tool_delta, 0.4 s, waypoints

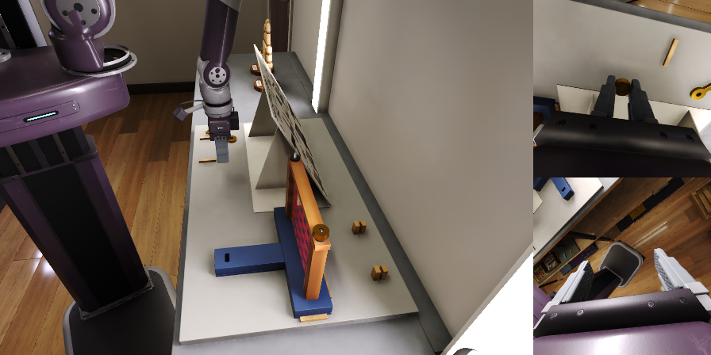R -467 282 223, 43 90 7, -27 20 -94, 94. L -110 501 688, 0 100 0, -13 0 99, 23. Base. Camera 602, 0 64 77, 100 -1 0

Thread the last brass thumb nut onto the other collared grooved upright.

R501501500500500500500 L527403467492508438489 B500500500
